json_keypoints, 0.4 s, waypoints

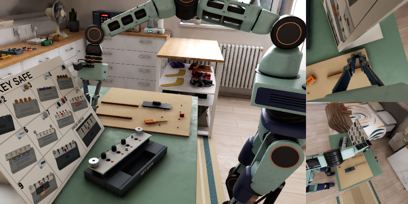R 656 268 51, -4 25 -97, 99 17 1, 13. Base. Camera 120 995 476, 33 -86 -40, -92 -38 5
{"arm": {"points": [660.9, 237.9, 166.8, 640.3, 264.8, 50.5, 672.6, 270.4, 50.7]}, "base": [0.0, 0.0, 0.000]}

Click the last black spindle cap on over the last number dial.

{"arm": {"points": [613.6, 219.6, 233.7, 595.2, 247.0, 117.5, 621.7, 251.6, 117.5]}, "base": [0.4, -0.4, 0.000]}
